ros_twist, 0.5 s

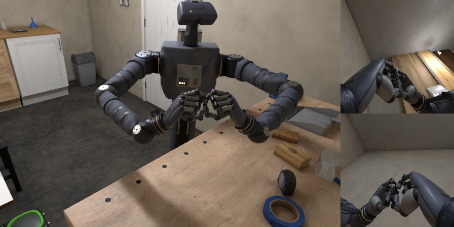R 616 31 281, 3 100 -1, 7 1 100, 7, tips 18 31 107, 20 64 108, 7 43 70, -10 40 61, -22 39 55. L 601 17 280, 12 -99 -3, -7 2 -100, 2, tips 18 -34 106, 20 -56 108, 6 -46 63, -10 -43 56, -22 -42 51. Camera 1268 -75 609, -88 -1 -48, -3 100 4

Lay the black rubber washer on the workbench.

right_twist: {linear: {x: -0.019, y: -0.024, z: -0.003}, angular: {x: -0.01, y: -0.02, z: 0.02}}
right_gripper: {position: 0.007}
right_thumb: {thumb_x: 0.000, thumb_y: 0.000, thumb_z: 0.000}
right_index: {index_x: -0.001, index_y: -0.002, index_z: 0.000}
right_middle: {middle_x: 0.000, middle_y: 0.001, middle_z: 0.004}
right_ring: {ring_x: 0.000, ring_y: -0.001, ring_z: 0.003}
right_little: {little_x: -0.001, little_y: 0.000, little_z: 0.004}
left_twist: {linear: {x: 0.000, y: 0.000, z: 0.000}, angular: {x: 0.00, y: 0.00, z: 0.00}}
left_gripper: {position: 0.000}
left_thumb: {thumb_x: 0.000, thumb_y: 0.000, thumb_z: 0.000}
left_index: {index_x: 0.000, index_y: 0.000, index_z: 0.000}
left_middle: {middle_x: 0.000, middle_y: 0.000, middle_z: 0.000}
left_ring: {ring_x: 0.000, ring_y: 0.000, ring_z: 0.000}
left_little: {little_x: 0.000, little_y: 0.000, little_z: 0.000}
